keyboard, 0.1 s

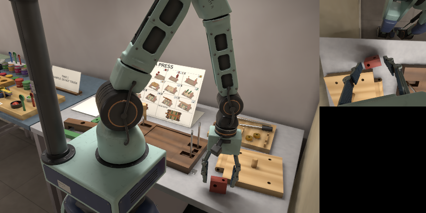R 195 597 647, 0 100 0, -97 0 25, 76. Base. Camera 1500, 0 45 89, 100 0 0

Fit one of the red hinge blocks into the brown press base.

> f4
